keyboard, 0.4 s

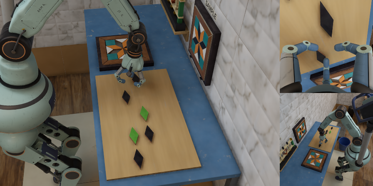R -35 956 1081, -12 99 -1, -76 -9 64, 46, tips 0 -31 133, 27 15 132, -27 15 133. Base. Camera 1003, 1 69 73, 100 -1 0

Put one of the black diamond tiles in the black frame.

> a10 f16 s54 k1 e9 l1
